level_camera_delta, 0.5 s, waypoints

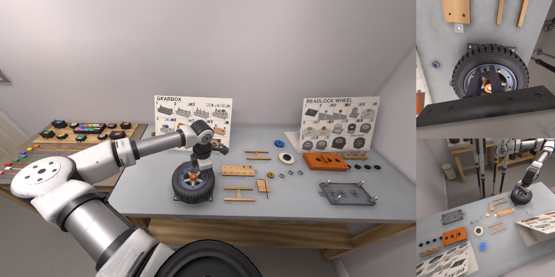R -21 533 376, 0 100 0, 29 0 -96, 18. Base. Head 0 42. Camera 626, 0 67 74, 100 0 0

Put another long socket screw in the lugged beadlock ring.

R557481525500558501500 B500500500
